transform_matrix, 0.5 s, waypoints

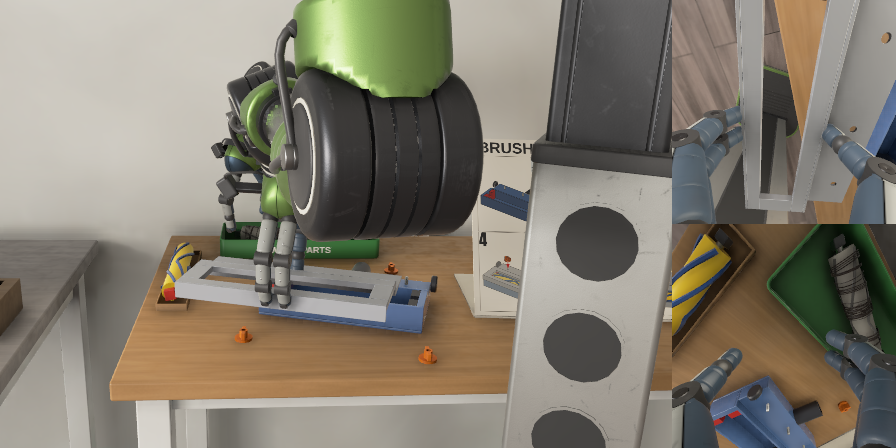R 514 -382 98, -3 -7 -100, -16 -98 7, 86, tips 0 -53 146, 12 51 147, -12 50 147. L 239 -15 149, 0 0 -100, 21 -98 0, 77, tips 0 47 145, 12 -47 147, -12 -47 147. Base. Camera -152 713 474, 39 -87 -29, -91 -42 3
right matrix: 0.987 -0.159 -0.035 0.514 -0.162 -0.985 -0.067 -0.382 -0.024 0.072 -0.997 0.098; gripper: 0.086; thumb: 0.000 -0.053 0.146; index: 0.012 0.051 0.147; middle: -0.012 0.050 0.147
left matrix: 0.977 0.212 0.000 0.239 0.212 -0.977 0.003 -0.015 0.000 -0.003 -1.000 0.149; gripper: 0.077; thumb: 0.000 0.047 0.145; index: 0.012 -0.047 0.147; middle: -0.012 -0.047 0.147
base: 0.000 0.000 0.000

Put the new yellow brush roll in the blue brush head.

right matrix: 0.549 -0.825 -0.134 0.579 -0.836 -0.542 -0.087 -0.257 0.000 0.160 -0.987 0.096; gripper: 0.045; thumb: 0.000 -0.031 0.146; index: 0.012 0.029 0.147; middle: -0.012 0.029 0.147
left matrix: 0.977 0.212 0.000 0.239 0.212 -0.977 0.002 -0.015 0.000 -0.002 -1.000 0.150; gripper: 0.062; thumb: 0.000 0.017 0.139; index: 0.012 -0.023 0.144; middle: -0.012 -0.023 0.144
